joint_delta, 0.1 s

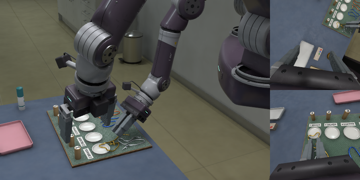R joints -25 45 76 50 150 42 6, 449 71 51, 49 58 -65, 77 -64 0, 13. L joints 37 28 24 93 31 37 81, 432 381 254, 21 -23 -95, -61 -79 6, 94. Torso joints 844. Camera 188 969 645, 20 -88 -43, -97 -24 3

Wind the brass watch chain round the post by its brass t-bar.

R476548495461568499486500 L500500500500500500500500
